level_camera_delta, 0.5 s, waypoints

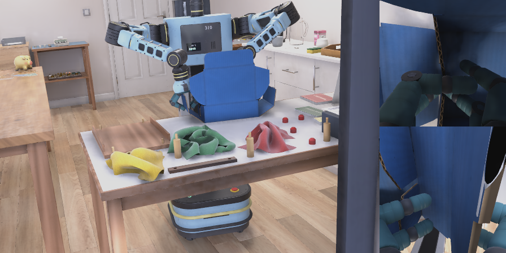R -38 455 1794, 13 99 2, -98 13 -16, 24, tips 19 -20 109, 19 20 109, -19 20 109, -19 -20 109. L 224 463 1807, 4 96 -26, -99 0 -17, 0, tips 18 30 131, 19 23 90, -19 -7 128, -19 7 128. Base. Camera 491, -2 28 96, 100 7 0

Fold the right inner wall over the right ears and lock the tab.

R539470506497500519499t500500500i500499499m500500499r500500500 L501505500501500500500t500500500i500498506m500510496r500491496
